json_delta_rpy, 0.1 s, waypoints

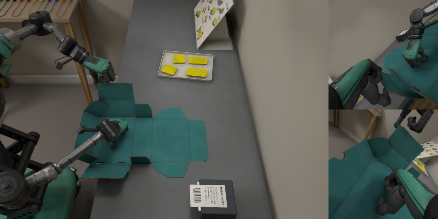R 557 3 0, 0 5 -100, 1 100 5, 8, tips 15 17 107, 20 35 72, 6 44 74, -10 40 66, -21 39 59. L 521 165 134, 33 -12 -94, -88 32 -35, 9, tips 16 -15 107, 20 -35 72, 6 -44 74, -10 -40 66, -22 -39 60. Base. Camera 786 -731 973, -3 68 -73, 100 3 -1

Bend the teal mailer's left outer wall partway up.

{"right": {"position": {"x": -0.2, "y": 1.0, "z": -10.6}, "rotation": {"roll": 0.8, "pitch": 0.7, "yaw": 0.2}, "grip": 0.10, "thumb": {"thumb_x": 0.7, "thumb_y": -1.2, "thumb_z": 0.8}, "index": {"index_x": 0.5, "index_y": 0.3, "index_z": -0.6}, "middle": {"middle_x": 0.0, "middle_y": 0.3, "middle_z": -0.4}, "ring": {"ring_x": -0.1, "ring_y": 0.0, "ring_z": 0.7}, "little": {"little_x": 0.3, "little_y": 0.0, "little_z": 0.1}}, "left": {"position": {"x": 4.2, "y": -74.0, "z": 14.7}, "rotation": {"roll": -0.8, "pitch": -2.2, "yaw": 3.8}, "thumb": {"thumb_x": 0.5, "thumb_y": 0.2, "thumb_z": 1.4}, "index": {"index_x": 0.2, "index_y": -0.1, "index_z": 0.4}, "middle": {"middle_x": 0.8, "middle_y": 0.0, "middle_z": 0.6}, "ring": {"ring_x": -0.9, "ring_y": 0.0, "ring_z": 0.1}, "little": {"little_x": 1.1, "little_y": 0.5, "little_z": 0.1}}, "base": {"forward": -0.1, "left": 0.0, "turn_left": 0.0}}
